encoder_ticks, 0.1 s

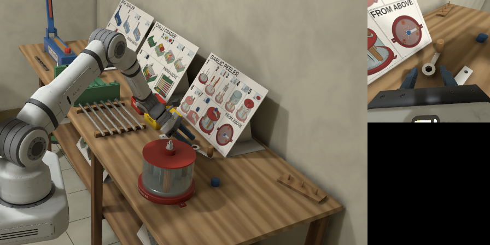R joints -40 58 87 -80 52 -45, 675 287 36, 68 -44 -58, -53 -85 2, 55. Torso joints 498. Camera 57 -1136 933, 34 82 -47, 94 -33 9
1596,2707,3040,1133,2636,1532,55,498

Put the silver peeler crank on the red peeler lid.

1609,2728,3024,1117,2627,1539,55,498
